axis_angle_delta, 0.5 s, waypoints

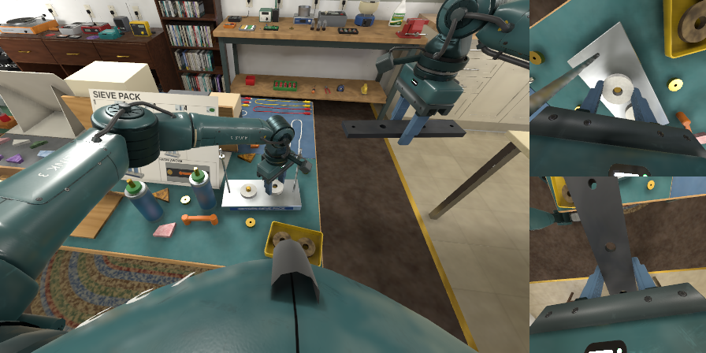R 507 -246 1104, 0 -1 -100, 99 11 0, 47. L 518 17 868, 2 0 -100, -78 62 -1, 49. Base. Head 6 49. Camera 107 8 1379, 66 7 -75, 10 -99 0

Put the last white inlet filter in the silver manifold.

right position: 0.0 0.0 0.1; gripper: 3.6
left position: 0.0 0.0 -1.3; rotation: -0.25 -0.06 -0.97 0.1; gripper: 3.9
base: 0.0 0.0 0.0
